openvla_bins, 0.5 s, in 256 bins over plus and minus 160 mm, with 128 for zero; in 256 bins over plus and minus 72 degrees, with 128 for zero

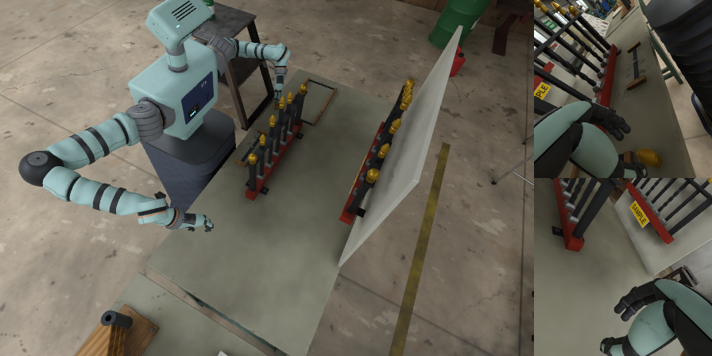R -223 166 924, -3 54 84, 99 -8 8, 32, tips 12 17 105, 20 62 105, 5 62 105. L 50 -396 1388, -3 55 84, -3 -84 55, 39, tips 13 -13 104, 20 -65 105, 6 -66 105. Base. Camera 1015, 4 -54 -84

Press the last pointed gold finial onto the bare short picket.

128 128 128 128 128 128 101 128 128 128 128 128 128 128 128 128 128 144 154 128 128 129 124 128 128 128 128 128 128 128 128 128 128 128 128
